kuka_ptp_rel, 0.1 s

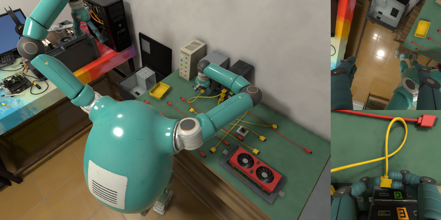R joints 111 66 -78 105 87 -82 -10, 543 -169 830, 14 -2 -99, 24 97 2, 16, tips 0 -18 129, 12 13 129, -12 17 131. L joints 47 146 5 83 -35 115 -77, 329 389 1221, 0 0 -100, 0 -100 0, 126, tips 0 75 145, 12 -74 147, -12 -74 147. Torso joints 361. Base. Camera -296 -333 1722, 55 28 -79, 41 -91 -4

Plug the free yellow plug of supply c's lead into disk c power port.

R: GRIP(0.9)
